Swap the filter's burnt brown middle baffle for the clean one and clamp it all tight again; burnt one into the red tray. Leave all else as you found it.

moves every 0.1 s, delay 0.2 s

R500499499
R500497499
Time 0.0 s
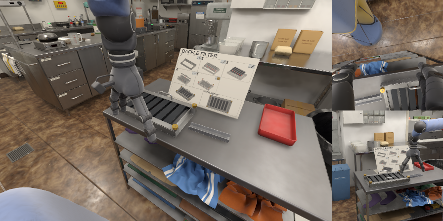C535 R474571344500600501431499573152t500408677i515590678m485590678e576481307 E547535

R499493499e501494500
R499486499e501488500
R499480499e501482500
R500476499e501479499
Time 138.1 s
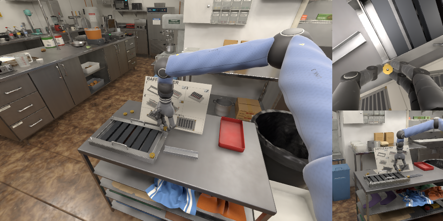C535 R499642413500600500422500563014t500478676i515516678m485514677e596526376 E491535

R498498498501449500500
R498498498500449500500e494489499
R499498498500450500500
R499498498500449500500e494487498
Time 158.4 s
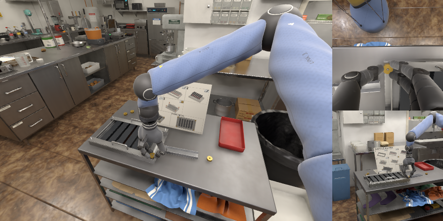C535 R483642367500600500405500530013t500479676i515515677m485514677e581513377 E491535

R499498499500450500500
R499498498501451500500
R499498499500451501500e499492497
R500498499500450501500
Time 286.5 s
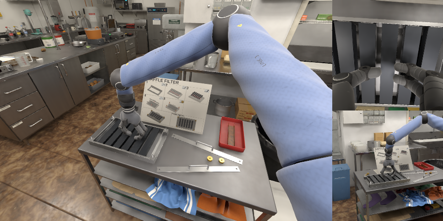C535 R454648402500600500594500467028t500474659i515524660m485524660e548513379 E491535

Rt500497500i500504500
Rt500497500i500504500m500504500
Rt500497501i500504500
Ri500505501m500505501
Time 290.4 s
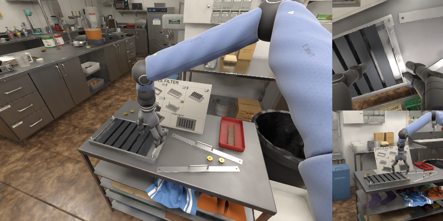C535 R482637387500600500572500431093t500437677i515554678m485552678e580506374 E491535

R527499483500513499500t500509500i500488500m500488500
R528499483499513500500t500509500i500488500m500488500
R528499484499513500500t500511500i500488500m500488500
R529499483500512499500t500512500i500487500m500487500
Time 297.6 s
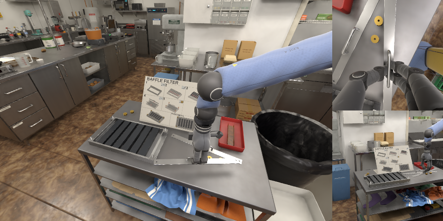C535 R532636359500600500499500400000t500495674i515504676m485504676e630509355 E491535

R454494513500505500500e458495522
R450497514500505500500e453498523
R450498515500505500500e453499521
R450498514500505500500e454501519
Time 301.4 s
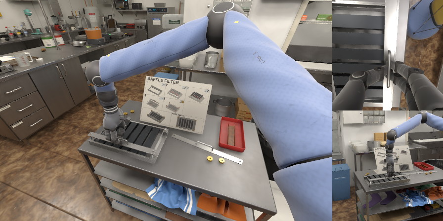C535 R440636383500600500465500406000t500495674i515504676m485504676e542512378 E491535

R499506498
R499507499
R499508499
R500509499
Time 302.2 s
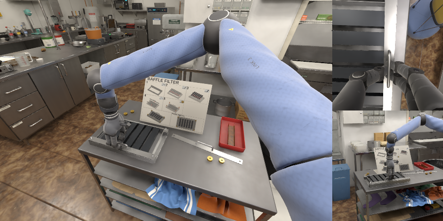C535 R440642382500600500465500406000t500495674i515504676m485504676e541516379 E491535

hold
R500500498t500512494i500491496m500491496
Rt500501500i500499500m500499500
Rt500491502i500508501m500508501
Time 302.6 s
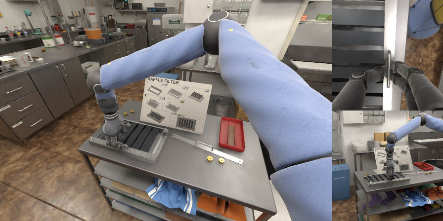C535 R440643383500600500465500406000t500495674i515504676m485504676e541516380 E491535

Rt500483502i500516501m500517501
R499500499i500516501m500516501
Rt500486502i500513501m500514501
Rt500495501i500509502m500510502
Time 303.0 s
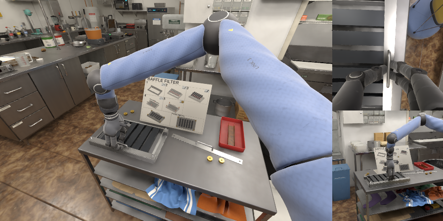C535 R440642383500600500465500406012t500481676i515515677m485515677e541516380 E491535

Ri500507502m500508502
Rt500501500i500502501m500505502
Rt500501500i500499500m500499500
Ri500498500m500497500
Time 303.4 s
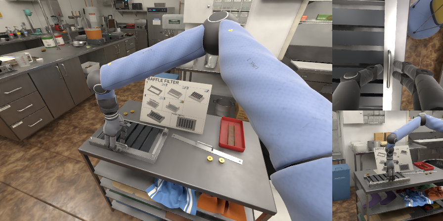C535 R440643382500600500465500406025t500477677i515524679m485525679e541517380 E491535

R500498499
hold
hold
R499498499
R499491499e499494498
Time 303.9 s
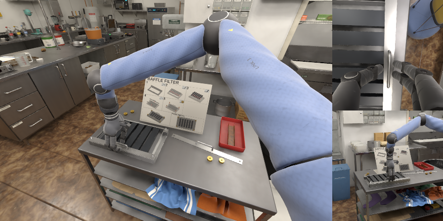C535 R440643383500600500465500406023t500477677i515522679m485522679e541516380 E491535

R499483499e501489497
R500477498e503487496
R502476499e506489497
R512483500500501500500e514493499
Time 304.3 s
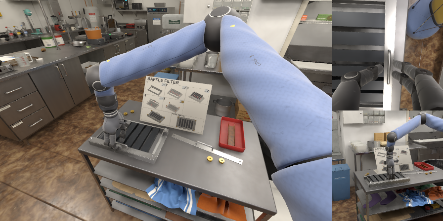C535 R440638382500600500465500406023t500477677i515522679m485522679e541514379 E491535

R525492501e526496501
R540497502500502500500e538498501
R550498502500502500500e548498500
R554498502500502500500e552499499
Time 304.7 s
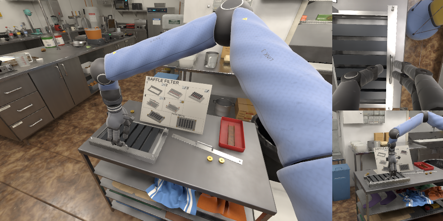C535 R450633383500600500463500407023t500477677i515522679m485522679e552509378 E491535

R555499502499502499500e552501498
R556499502499502499500e553501495
R555500502499502499500e553501493
R555499503500503499500e554500490
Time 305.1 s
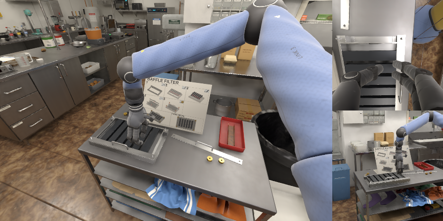C535 R473633385500600500461500408023t500477677i515522679m485522679e574508376 E491535

R555498503e554501488
R555499503500502499500e553503486
R556499503500503500500e554503483
R555499502
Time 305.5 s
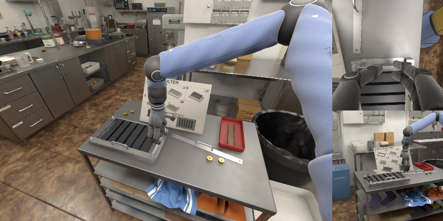C535 R497632386500600500458500409023t500477677i515522679m485522679e597508371 E491535

R556498502500502499500
R555498502499502499500
R555499503499503499500e549506476
R555499503e546505474
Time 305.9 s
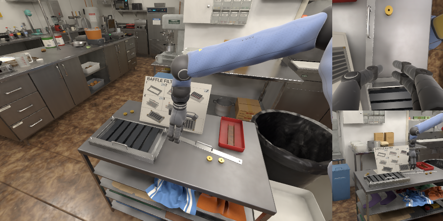C535 R520632388499600500455500411023t500477677i515522679m485522679e619510362 E491535

R554499503501502499500e544507473
R550504502501502499500e541512475
R544510502500502499500e534514479
R527515501
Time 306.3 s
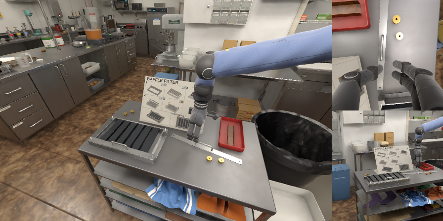C535 R543634389500600500452500412023t500477677i515522679m485522679e638513351 E491535

R512516501
R502512500
R500506499
R499502498
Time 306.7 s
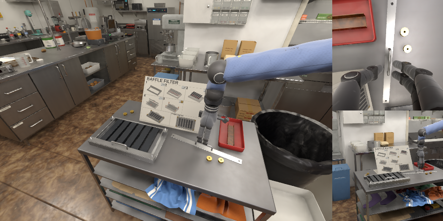C535 R550639390500600499451499413023t500477677i515522679m485522678e643517348 E491535

hold
hold
hold
hold
hold
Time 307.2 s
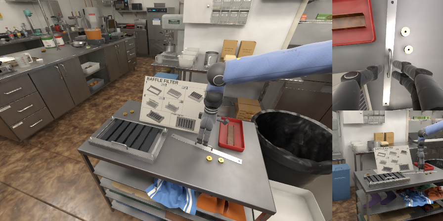C535 R551641390500600500451500413023t500477677i515522679m485522679e643518349 E491535

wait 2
R500504498
R500509498
R500514499
R500515499
R499513498
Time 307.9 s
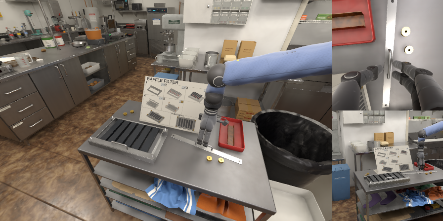C535 R551643390500600500451500413023t500477677i515522679m485522678e643520350 E491535

R499508499e501504501
R499504499
hold
R499500498
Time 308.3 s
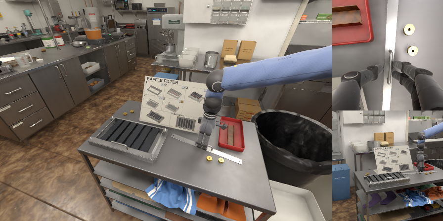C535 R551649390500600500451500413023t500477677i515522679m485522678e642522351 E491535

hold
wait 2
Rt500505500i500494500m500494500
hold
Rt500505500i500494500m500494500
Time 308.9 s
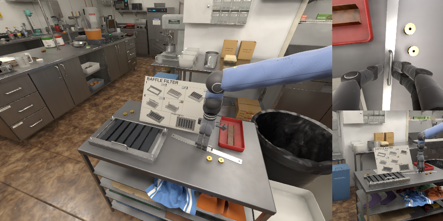C535 R551649390500600500451500413022t500477677i515522679m485522679e642522351 E491535

Rt500505500i500494500m500494500
Rt500505500i500494500m500494500
Rt500505500i500494500m500494500
Rt500505500i500493499m500494499
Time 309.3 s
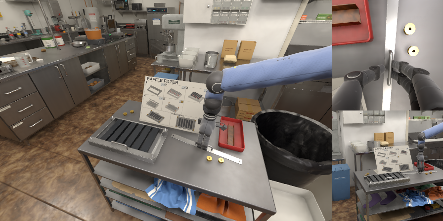C535 R551649390500600500451500413008t500484677i515515679m485515679e642522351 E491535

Rt500505500m500495499
Rt500502499i500497499m500497499
Rt500510495i500491496m500492496
Rt500518490i500485493m500485493
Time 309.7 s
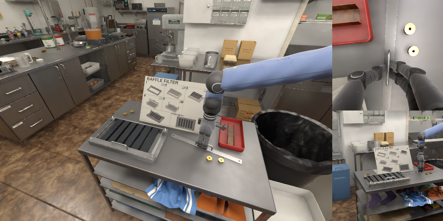C535 R551649390500600500451500413000t500489677i515509679m485509678e642522351 E491535

Rt500521488i500482491m500483491
Rt500518490i500485492m500485493
Rt500517491i500485493m500485493
hold
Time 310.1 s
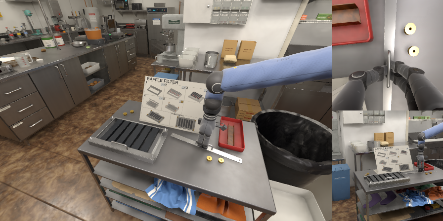C535 R551650389500600500451500413000t500494674i515504676m485504676e642522351 E491535

hold
hold
Rt500517491
hold
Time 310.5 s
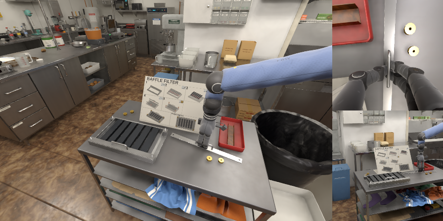C535 R551650390500600500451500413000t500494674i515504676m485504676e642522351 E491535

hold
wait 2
R499496499
hold
hold
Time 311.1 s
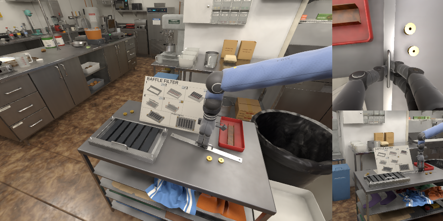C535 R551650390500600500451500413000t500494674i515504676m485504676e642522351 E491535

hold
R499491499
R499484499
R498478500
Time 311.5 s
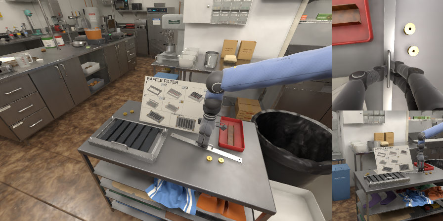C535 R551649389500600500451500413000t500494674i515504676m485504676e642522350 E491535

R496475500
R492474502
R488475503e493487501
R481477506500499500500e486486506
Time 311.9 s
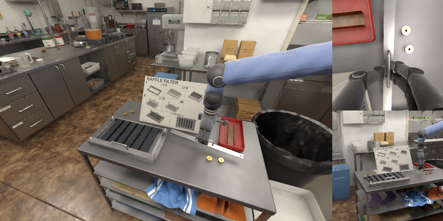C535 R549640390500600500451500413000t500495674i515504676m485504676e642518349 E491535

R474480508e480488511
R465487511500498500500e472492518
R459493514500498500500e464494523
R455496515500497500500e459497525
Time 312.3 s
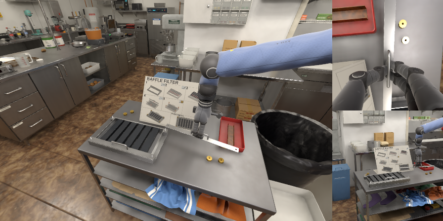C535 R539633394500600500453500412000t500495674i515504676m485504676e633512354 E491535

R453497515e459498524
R453497515501498500500e458499522
R453497516501497500500e457499521
R453498515e458501519
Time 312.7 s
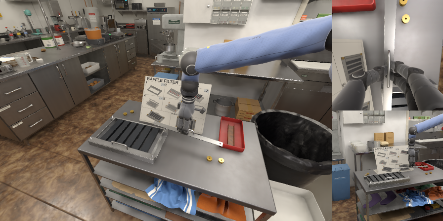C535 R520632401500600500455500410000t500495674i515504676m485504676e615510364 E491535

R452497515501498501500e457502518
R452497516501497501500e457502516
R454497516e455503515
R454498515501498500500e455503513
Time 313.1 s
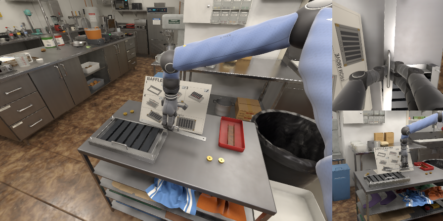C535 R501632408500600500459500409000t500495674i515504676m485504676e596510372 E491535

R453497515501497500500e454504512
R453497516501497500500e454503510
R453497516501498501500e454505509
R453498515501498501500e454505507
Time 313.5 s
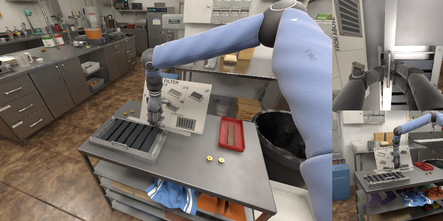C535 R482632415501600500462500407000t500495674i515504676m485504676e577510376 E491535

R453497515501497500500
R458497514
R462497512501498501500
R472499509
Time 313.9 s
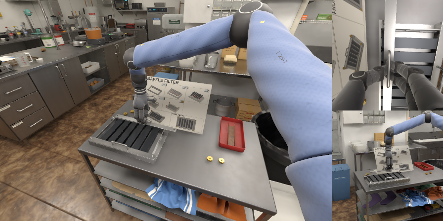C535 R463632421501600499465500406000t500495674i515504676m485504676e557512379 E491535

R482500505501499500500
R491502502
R496501500
R499500499
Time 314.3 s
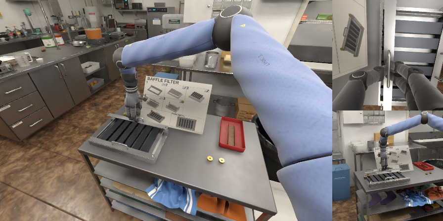C535 R455633424500600500467500406000t500495674i515504676m485504676e550513379 E491535

hold
hold
hold
hold
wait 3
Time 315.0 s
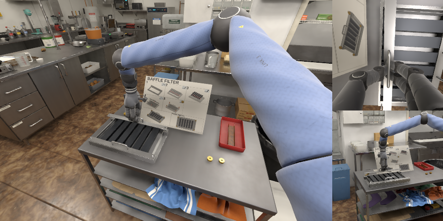C535 R455634424500600500467500406000t500495674i515504676m485504676e549514379 E491535

hold
R499499498
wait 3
R501498504500501500500
R503499508
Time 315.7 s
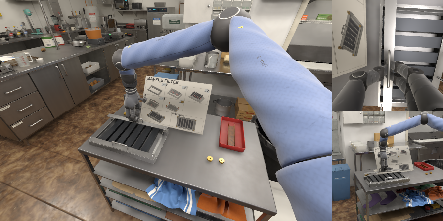C535 R454634424500600500467500406000t500495674i515504676m485504676e549514379 E491535

R503501509500502500500
R502502507
R501503504
R500504500
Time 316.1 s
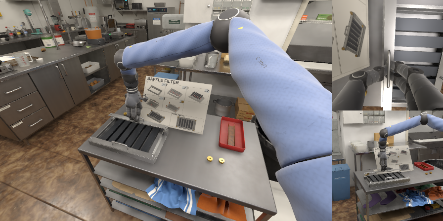C535 R456635428500600500465500406000t500495674i515504676m485504676e549516380 E491535

R499505498
R499506498
R499508499
R500509499e497508502
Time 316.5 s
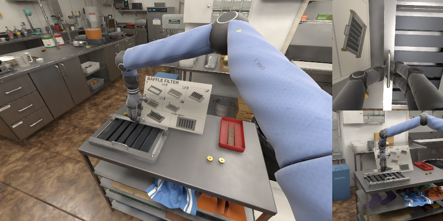C535 R456638428500600500465500406000t500495674i515504676m485504676e548518380 E491535

R500507499e497505501
R499504499
R499500499t500517491
hold
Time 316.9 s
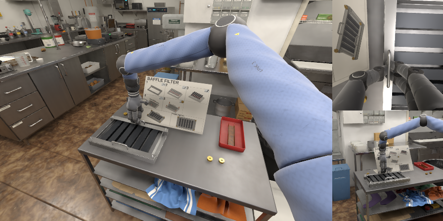C535 R456642428500600500465500406000t500495674i515504676m485504676e548519381 E491535

hold
R499499499t500506497i500496498m500495498
Rt500496502i500504501m500504501
Rt500487502i500513501m500512501
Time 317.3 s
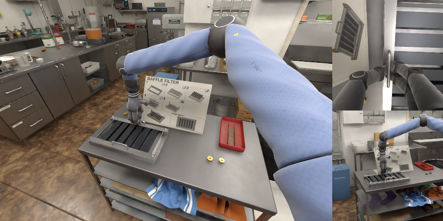C535 R456643428500600500465500406000t500495674i515504676m485504676e548519381 E491535

Rt500479502i500520501m500520501
Rt500480501i500520501m500519501
R500499499t500488501i500515501m500514501
Ri500508501m500510501
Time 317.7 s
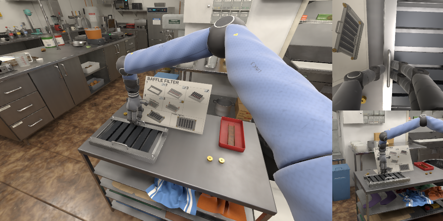C535 R456642428500600500465500406021t500476676i515520677m485520677e548519381 E491535

Rt500499500i500502500m500503500
hold
Ri500499500m500499500
hold
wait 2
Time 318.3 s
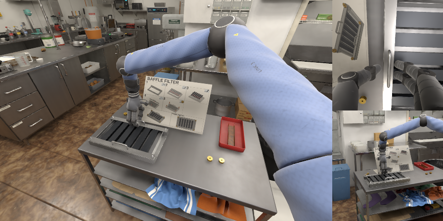C535 R456643428500600500465500406032t500472676i515527678m485527678e548519381 E491535

R499498498
R499494498
R499486499
R500479499
R499475499
R497477504500496500500
